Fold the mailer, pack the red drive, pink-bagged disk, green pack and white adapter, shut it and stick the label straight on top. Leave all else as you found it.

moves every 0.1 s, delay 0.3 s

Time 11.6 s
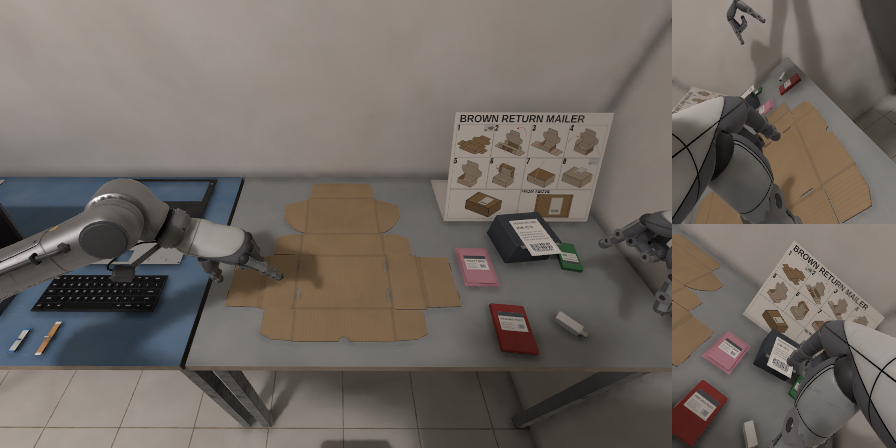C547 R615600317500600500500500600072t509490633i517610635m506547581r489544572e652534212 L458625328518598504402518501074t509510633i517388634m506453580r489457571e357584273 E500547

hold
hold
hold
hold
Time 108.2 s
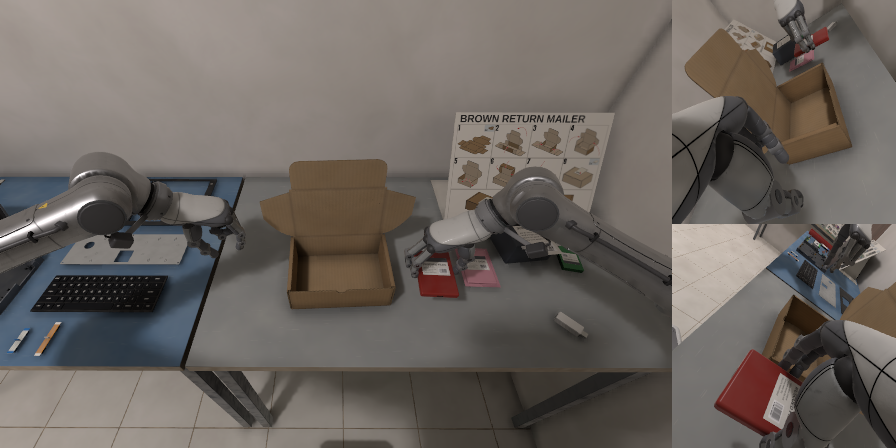C547 R548633344498600499400498505071t511507634i526594635m507594635r488547560e630596285 L445622347508600503407508464019t514474634i517424636m507453580r489456571e356578275 E500547

R451496519t500520499
R450500515501499501500t500520499
R449505508501499501500t500519499
R449509502501499501500t500519499
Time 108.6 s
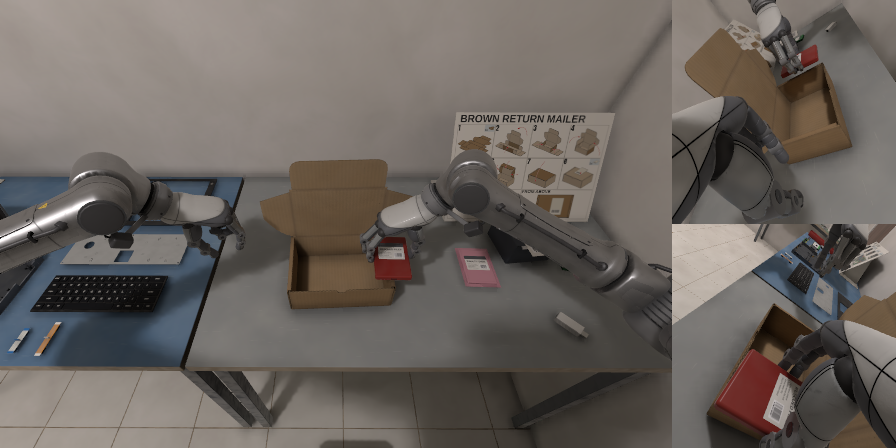C547 R525632353499600499400499502071t511507634i526594635m507594635r488547560e613599301 L445622347508600503407508464019t514474634i517424636m507453580r489456571e356578275 E500547

R449510500501499501500t500519499
R460516499501499501500t500520499
R482525498t500520499
R498531498t500519499
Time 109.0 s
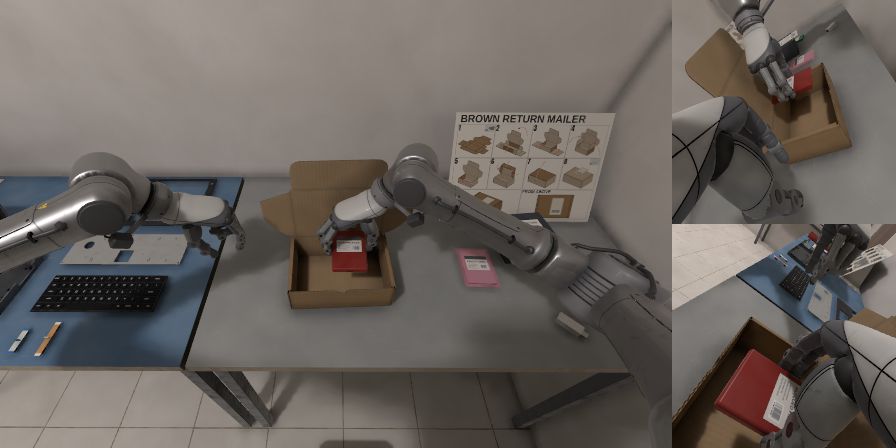C547 R503635357498600499400498500071t511507634i526594635m507594635r488547560e595603310 L445622346508600503407508464019t514474634i517424636m507453580r489456571e357578275 E500547

R503533499t499519499i499490500
R502532499t499519499
R501529499t499519499
R501523499t499520499
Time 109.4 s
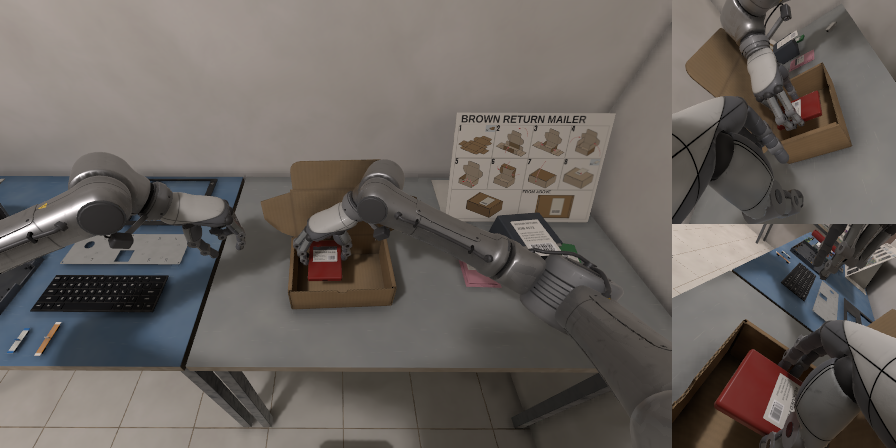C547 R495647357498600499400498500071t511507634i526594635m507594635r488547560e591608308 L445622346508600503407509464019t514474634i517424636m507453580r489456571e357578275 E500547

R501515498t499520499
R501508499t499519499
R501502499t499519499
Rt499519499
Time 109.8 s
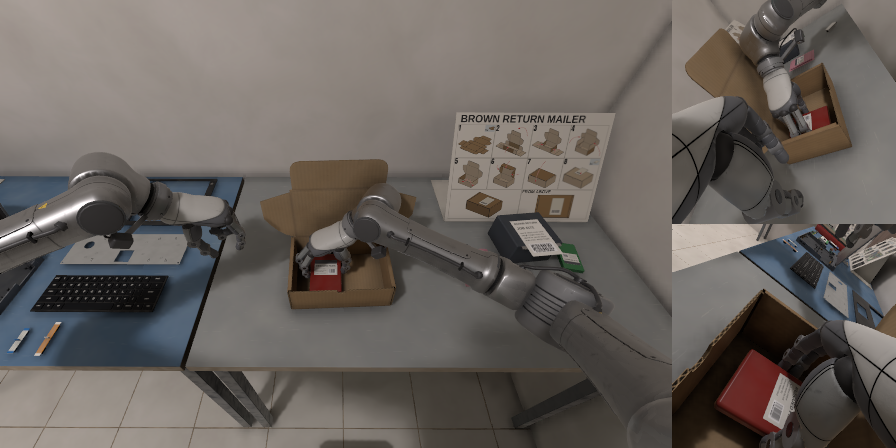C547 R495659357498600499400498500071t511507634i525594635m507594635r488547560e589612305 L445622346508600503407509464019t514474634i517424636m507453580r489456571e357578275 E500547

Rt499520499
Rt499520499
Rt499510500i500495500m500496500
Rt500499500i500499500m500499500
Ri500501500m500501500
hold
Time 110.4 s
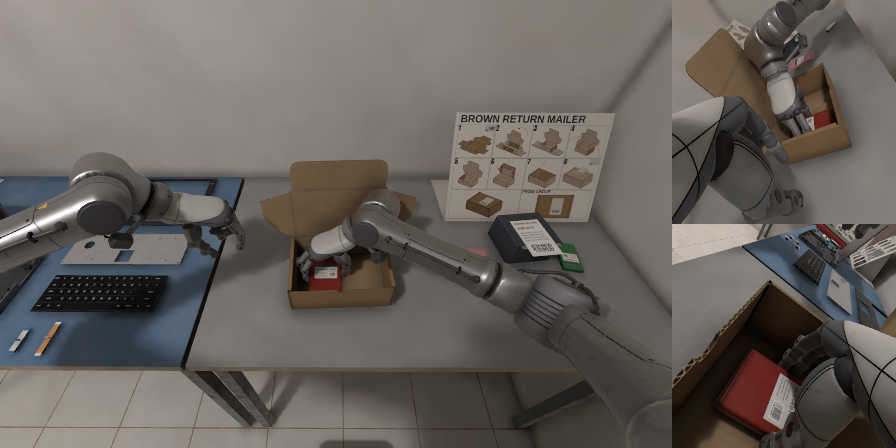C547 R495660357498600500400498500073t511505634i526594635m507595636r488547560e589613305 L445622346508600503407509464019t514474634i517424636m507453580r489456571e357578275 E500547

Rt500501500i500501500m500501500
Rt500499500i500501500m500501500
Rt499495500i500506500m500505500
Rt499491500i500509500m500508500r500498505
Ri500509500m500509500r500499505
Rt499497500r500499506
Rr501499506
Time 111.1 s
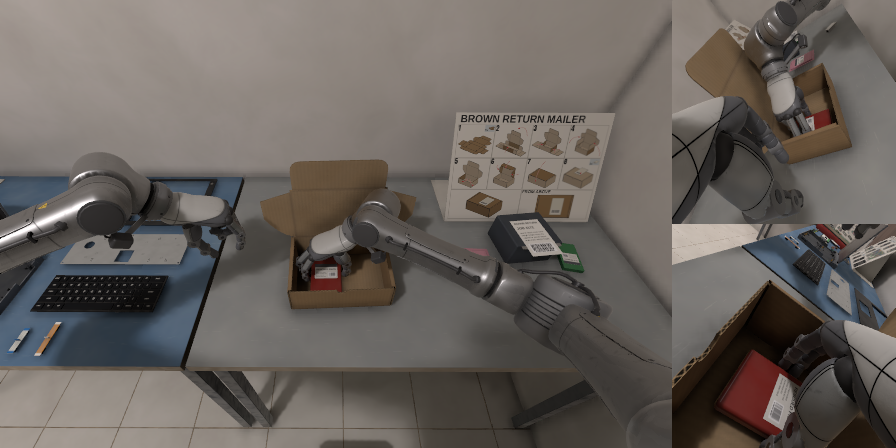C547 R495660357498600500400498500085t510500634i526601636m507600636r488546561e589613305 L445622346508600503407509464019t514474634i517424636m507453580r489456571e357578275 E500547

hold
Rr500498504
Rm499502500r500499502
R501495499m499502499
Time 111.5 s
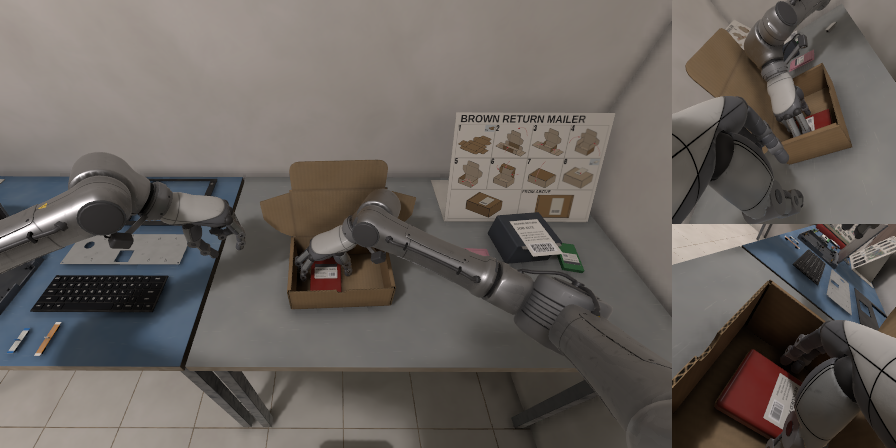C547 R495660357498600500400498500093t510496634i526606635m507605636r489544569e589613305 L445622346508600503407509464019t514474634i517424636m507453580r489456571e357578275 E500547

R501489499
R501478499
R500466499
R500460499
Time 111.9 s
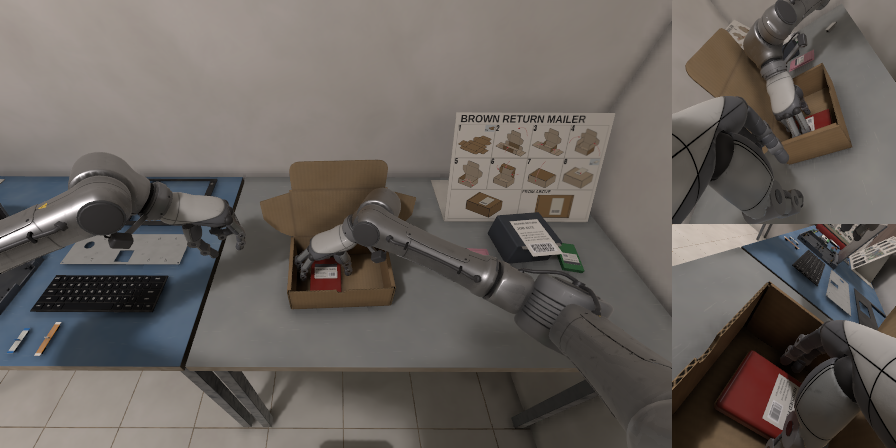C547 R495658357498600500400498500094t510497634i526606635m506606635r489543571e590612305 L445622346508600503407509464019t514474634i517424636m507453580r489456571e357578275 E500547

R501459499m500499501e501486511
R514467500
R536483501
R552495502
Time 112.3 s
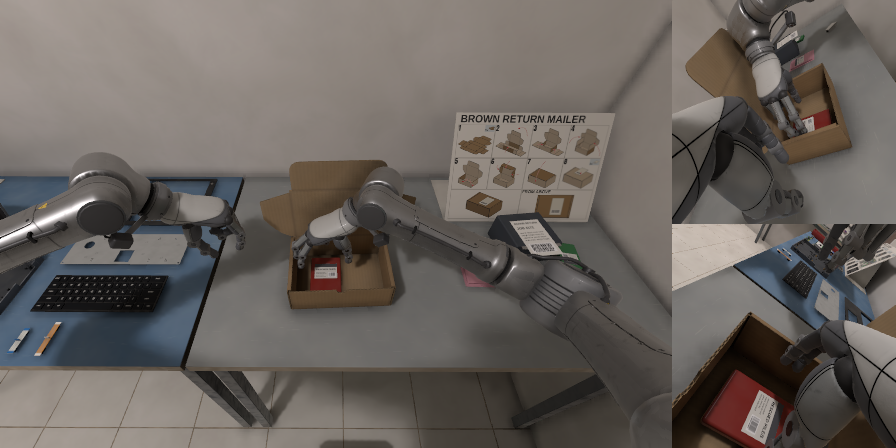C547 R495642357497600500400497500094t510497634i526606635m506607635r489543571e591606309 L445622346508600503407509464019t514474634i517424636m507453580r489456571e357578275 E500547

R557498502500501500500
R557499502
R555499502499501499500
R555499502
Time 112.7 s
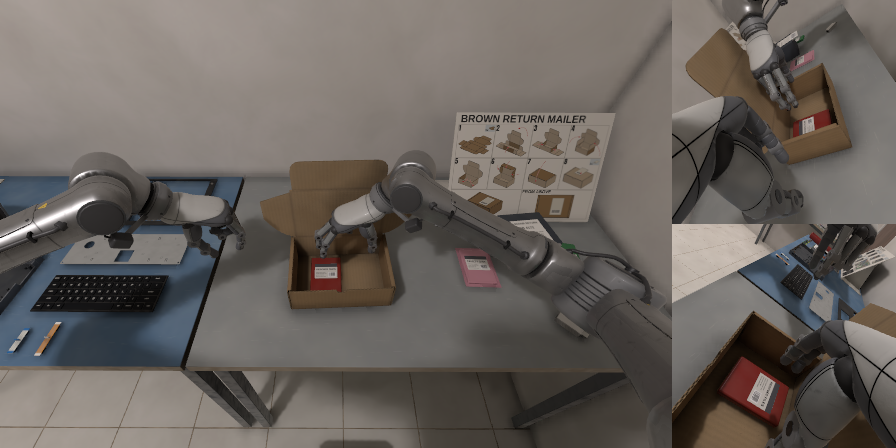C547 R514637358497600501400497500093t510497634i526606635m506606636r489543571e606602304 L445622346508600503407509464019t514474634i517424636m507453580r489456571e356578275 E500547

R556499502
R556498502500501500500
R555498502
R555498503500501499500
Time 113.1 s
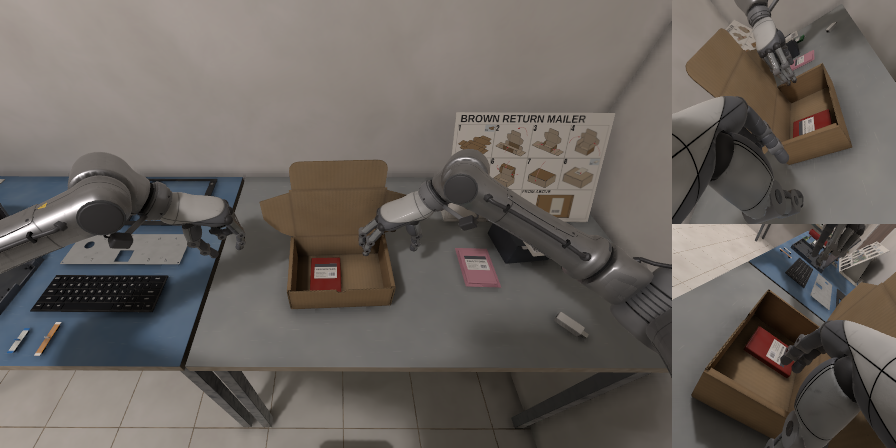C547 R538637359498600500400498501093t510497634i526606635m506606636r489543571e621597295 L445622347508600503407509464019t514474634i517424636m507453580r489456571e356578275 E500547

R555498502
R554498502499501499500
R554498502
R554498502
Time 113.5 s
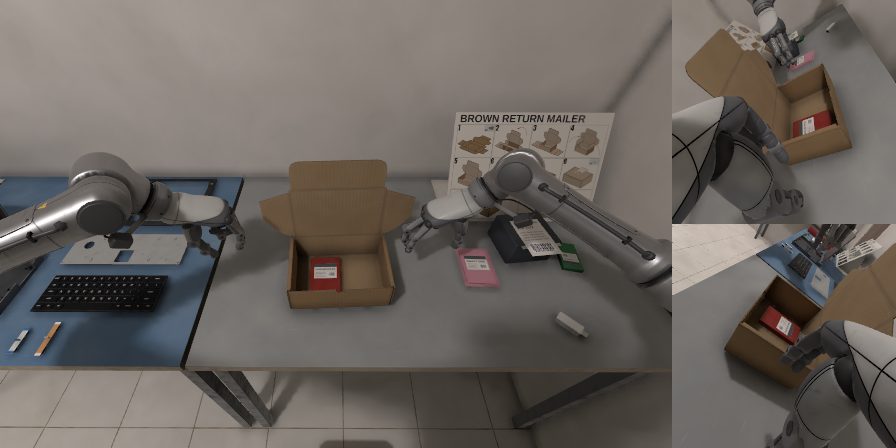C547 R562636360498600501400498503093t510497634i526606635m506606636r489543571e632591287 L445622347508600503407509464019t514474634i517424636m507453580r489456571e356578275 E500547

R554498502500501499500
R542507502
R519523500
R503535499
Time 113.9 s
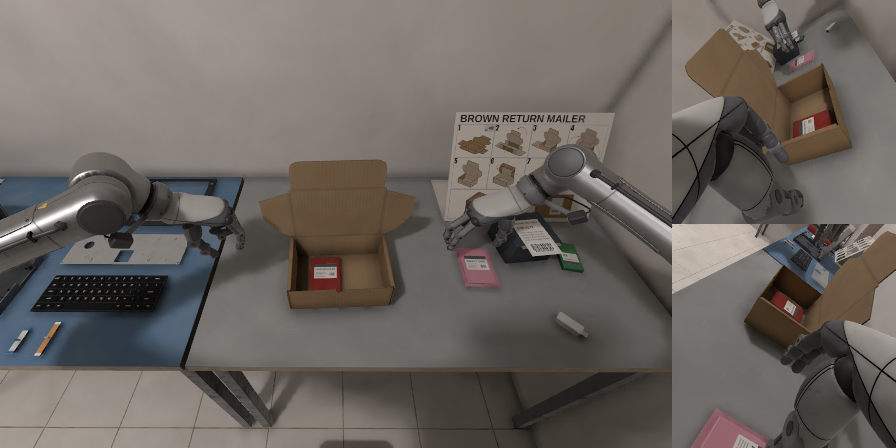C547 R586635361498600501400498504093t510497634i526606635m506606636r489543571e638586280 L445622347508600503407509464019t514474634i517424636m507453580r489456571e356578275 E500547

R498537499
R499529499
R500513499
hold
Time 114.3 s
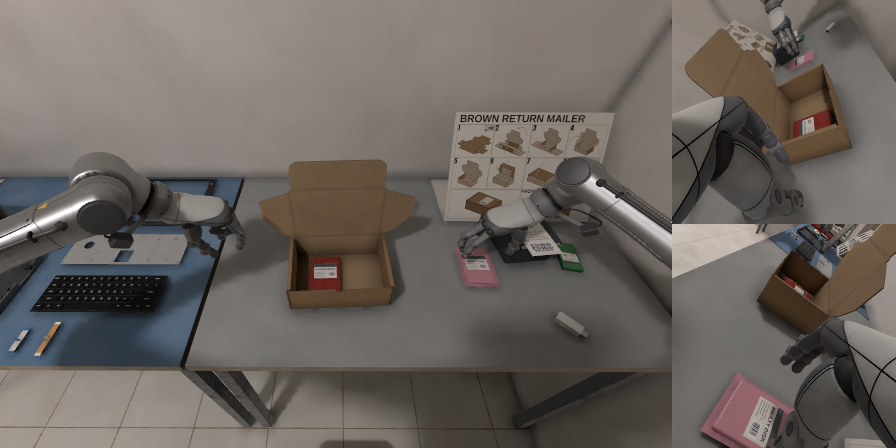C547 R591649361498600500400498504093t510497634i526606635m506606636r489543571e636591279 L445622347508600503407508464019t514474634i517424636m507453580r489456571e356578275 E500547

hold
R499499499
R499504499
R499512500
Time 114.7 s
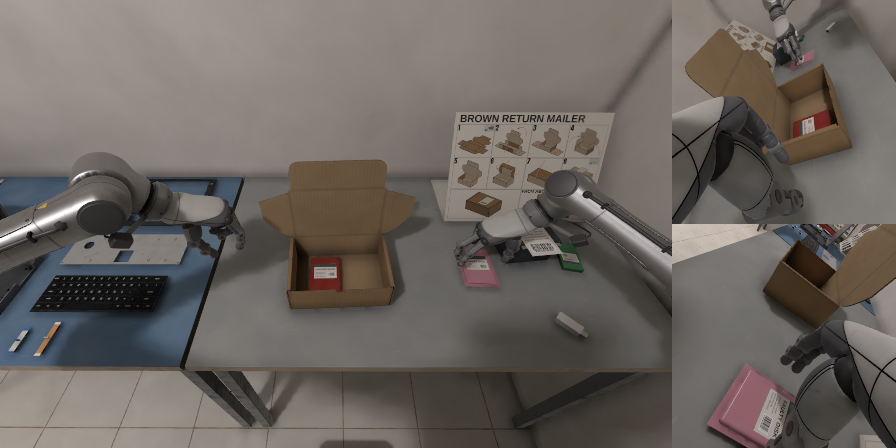C547 R591652361499600500400499504093t510497634i526606635m506606636r489543571e635593279 L445622347508600503407508464019t514474634i517424636m507453580r489456571e356578275 E500547

R499516500
R500515500
R500510499
hold
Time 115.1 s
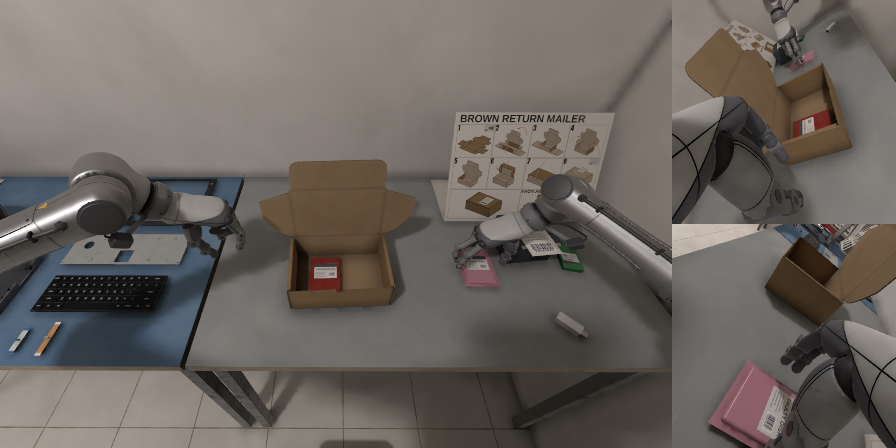C547 R591657362499600500400499504093t510497634i526606635m506606636r489543571e634595280 L445622347508600503407508464019t514474634i517424636m507453580r489456571e356578275 E500547

hold
hold
R500500499t500502500i500497500m501497500
R500501499t501504500i500495500m501496500
